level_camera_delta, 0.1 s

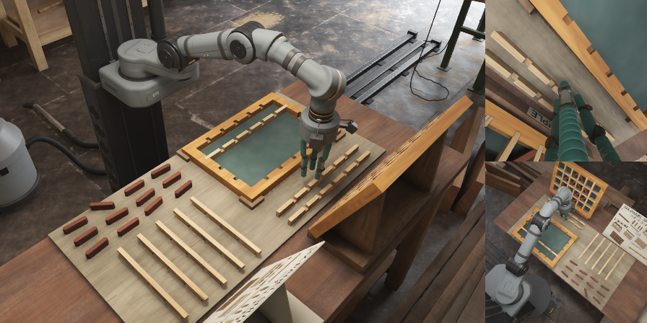R 202 897 902, -1 100 0, -71 -1 70, 30. Base. Camera 963, 0 69 72, 100 -1 0

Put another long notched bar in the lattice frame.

R507506494499500499500
